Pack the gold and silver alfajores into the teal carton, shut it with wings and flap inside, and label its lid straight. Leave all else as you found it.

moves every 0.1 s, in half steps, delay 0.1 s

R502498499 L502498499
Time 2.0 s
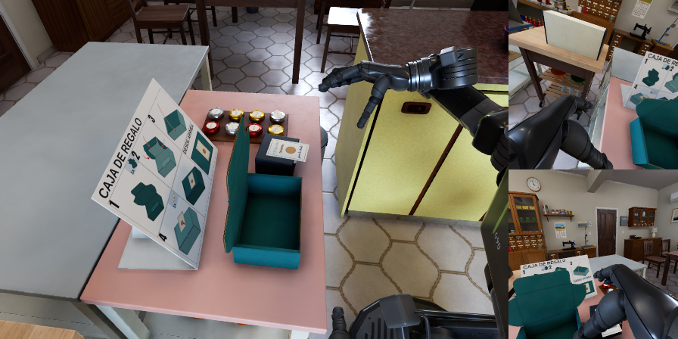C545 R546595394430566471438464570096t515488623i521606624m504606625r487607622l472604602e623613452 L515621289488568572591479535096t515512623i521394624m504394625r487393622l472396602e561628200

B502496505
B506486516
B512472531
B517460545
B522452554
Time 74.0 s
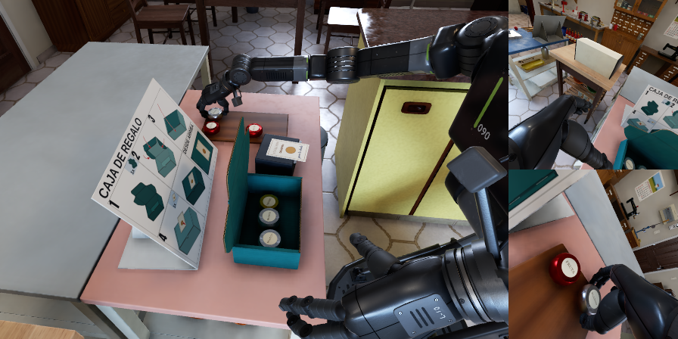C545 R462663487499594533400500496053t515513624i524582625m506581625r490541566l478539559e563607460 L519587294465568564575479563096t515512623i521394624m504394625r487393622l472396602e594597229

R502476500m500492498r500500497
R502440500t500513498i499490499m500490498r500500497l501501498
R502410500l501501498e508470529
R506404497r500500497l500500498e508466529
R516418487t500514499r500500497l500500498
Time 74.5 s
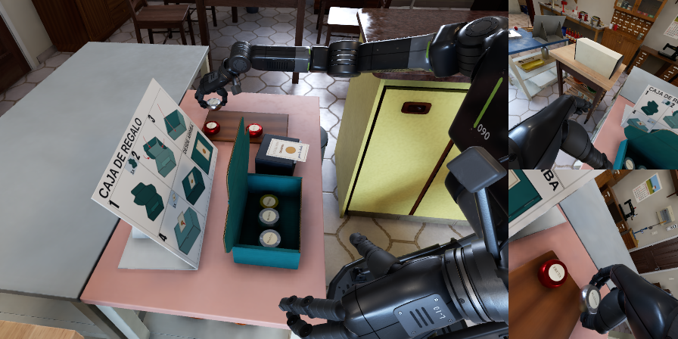C545 R462651487498594533400500496049t515515624i523579625m506579625r490541561l479540555e564604464 L519587294465568564575479563096t515512623i521394624m504394625r487393622l472396602e594597229

R527434472500498500500
R542458455t500515498i500494500m500493499r500501497l500501498
R558476440498496498500
R568490430498496498500
R573496425500496500500r499501499l500501499
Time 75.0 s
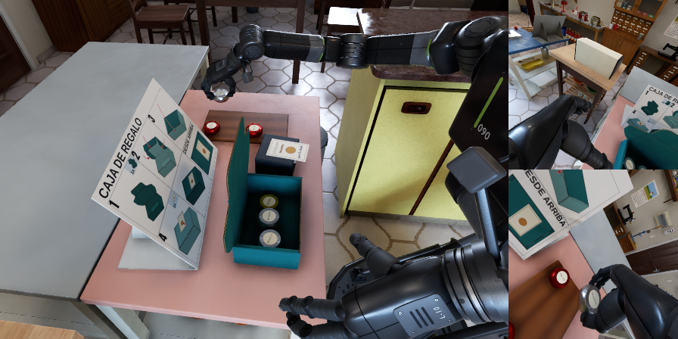C545 R472638476498595533400500493048t515515624i524579626m507579625r490541557l478541552e572602473 L519587294465568564575479563096t515512623i521394624m504394625r487393622l472396602e594597229

R574498420500496500500
R574498420498496498500
R576500420498496498500
R574500420500496498500
R576500418500496498500
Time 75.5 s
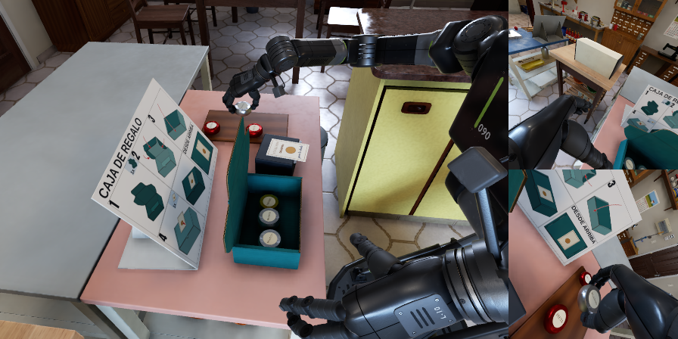C545 R491638455496594533401499490048t515515624i524579626m507579625r490542556l478542551e584605480 L519587294465568564575479563096t515512623i521394624m504394625r487393622l472396602e594597230

R575500416500496498500e513502506
R572500411500494498500
R562498411
R551500408498496498500
R537500409498494498500
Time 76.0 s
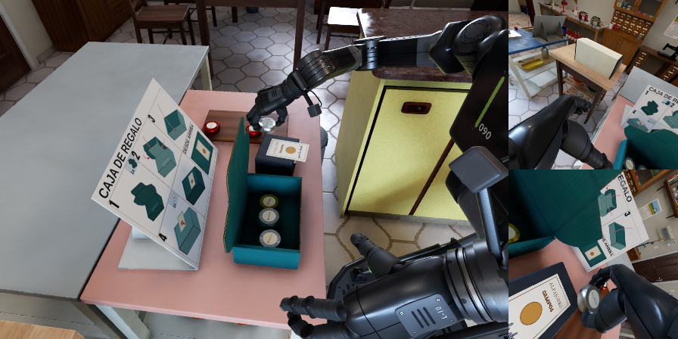C545 R509638433495594533401500486048t515515624i524579626m507579625r490542556l478542551e586607480 L519586294465568564575479563096t515512623i521394624m504394625r487393622l472396602e594597229

R525500408500494500500
R513498408500496500500
R502498406500496498500
R491498402500496498500
R484500399500494500500
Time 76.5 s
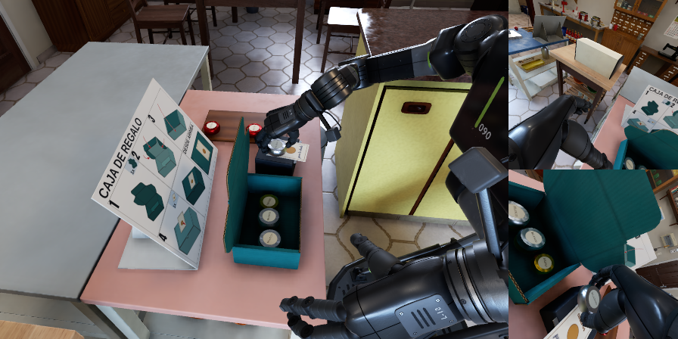C545 R513638408494595532402500481048t515515624i524579626m507579625r490542556l478542551e575616466 L519586294465568564575479563096t515512623i521394624m504394625r487393622l472396602e594597229

R483504401e446514421
R485516411500496500500
R488532429
R491532453
R496518480
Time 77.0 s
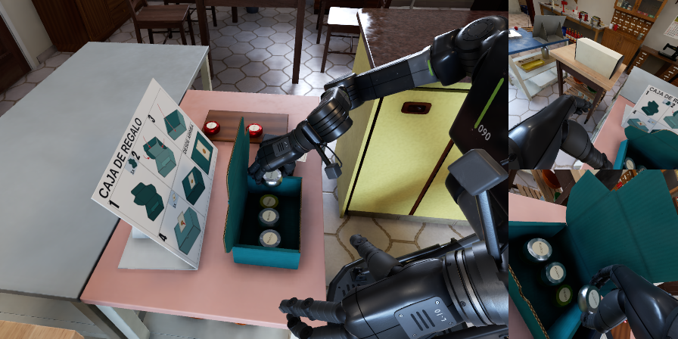C545 R508643385494594532402501478048t515515624i524579626m507579625r490542556l478542551e563621446 L519587294465568564575479563096t515512623i521394624m504394625r487393622l472396602e594597230

hold
hold
hold
hold
hold
hold
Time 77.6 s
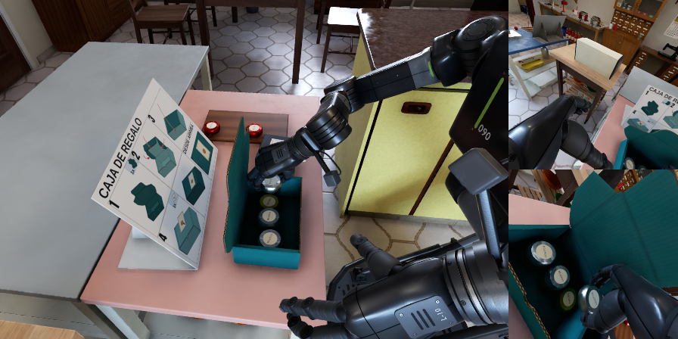C545 R508645384493595532402500478048t515515624i524579626m507579625r490542556l478542551e562622444 L519587294465568565575479563096t515512623i521394624m504394625r487393622l472396602e594597230

R501498504
hold
hold
hold
R498526502
R496554503
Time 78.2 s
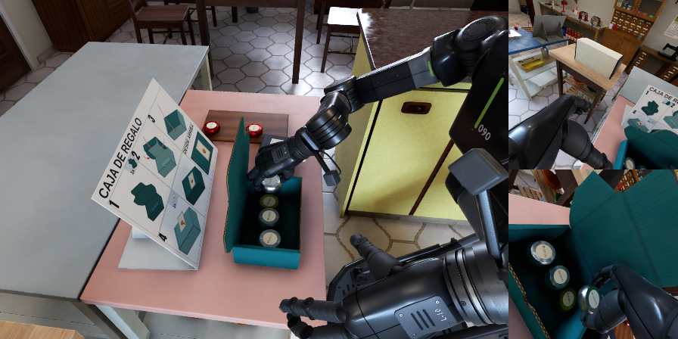C545 R508645384493595532402500478048t515515624i524579626m507579625r490542556l478542551e562622444 L519587294465568564575479563096t515512623i521394624m504394625r487393622l472396602e594597230

R499564504
R501556504
R500538502
R500524502
R502510500
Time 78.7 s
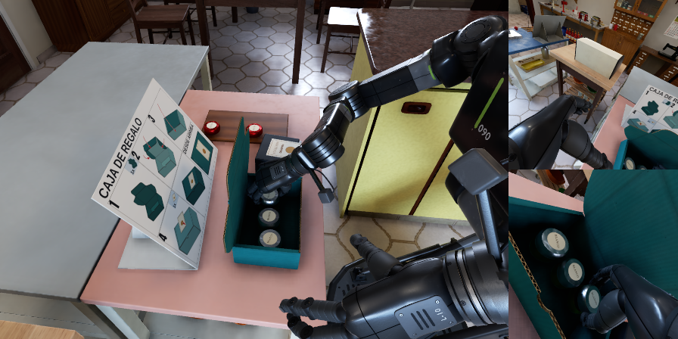C545 R507659384493595532402500478048t515515624i524579626m507579625r490542556l478542551e567627445 L519587294465568564575479563096t515512623i521394624m504394625r487393622l472396602e594597230

R502502502
hold
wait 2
Li501500500r500508501l500501501
Li502500500m501500500r500538496l502520507
Lm502500500r502563471l505552498
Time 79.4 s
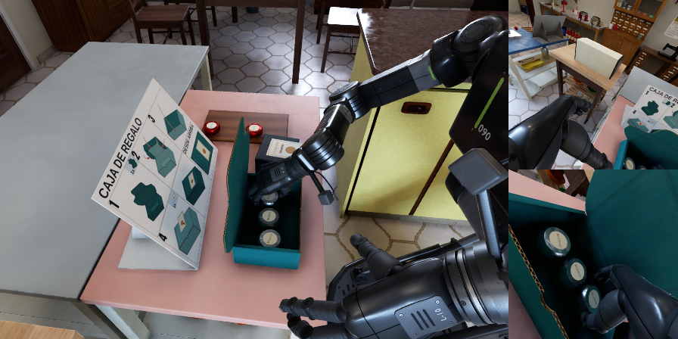C545 R507660384493595532402500478048t515515624i524579626m507579625r490542556l478542551e568627445 L519587294465568565575479563096t515512623i522395624m504394625r487399622l472397603e594597230

Rt502514498i499493499r500501499 Li502500500r502553451l507562471
Lr502525452l505540452
Lr501504473l502513464
Ll500500483
hold
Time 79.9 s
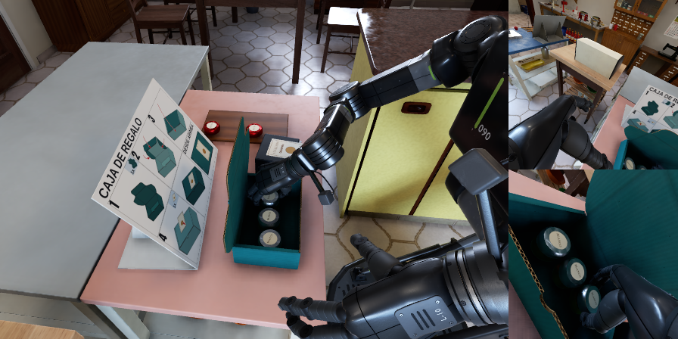C545 R507660384493595532402500478048t516515625i524579625m507578625r490543556l478542551e568627445 L519587294465568564575479563096t515512623i524395624m506394625r490460568l478462564e594597230

L501498504r500500499l500499497
L496502509500506502500l501499499
L489512518502512502500e504502499
L481522530505520503500e506504499
Rt500514497i499494499 L473530538507528505500e504506501
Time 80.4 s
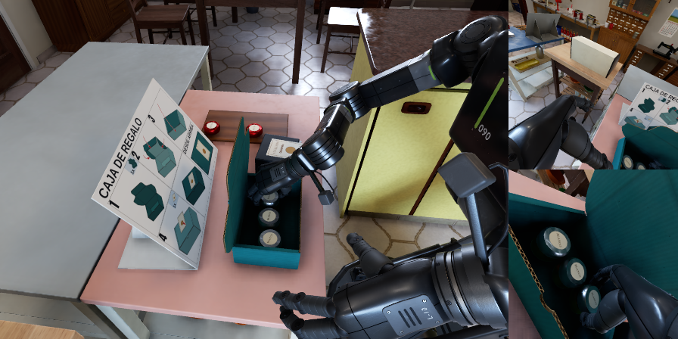C545 R507660384493595532402500478048t516515625i524579625m507578625r490543556l478542551e568627445 L517589296469567567579479558096t515512623i524395624m506394625r490460566l479461560e594597230

L468536543508532509500e504510501
L466544545511532512500e507514503
L466550543513530514500e509514502
L466550537514528518500e509512502
L469552528512522520500e510512500
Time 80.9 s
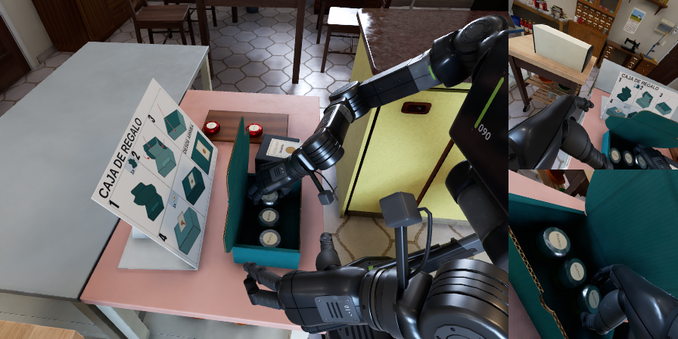C545 R507660384493595532402500478048t515515624i523579625m507578625r490543556l478542551e568627445 L509600307484558580593483532096t515512623i524395624m506394625r490460566l479461560e595600230

L471550520512516520500e510512500
Rt499514498 L474548513510512520500e509514502
L481540508508508519500e508510500
L487534505507504515500e506508501
L492520502504500509500e506502499
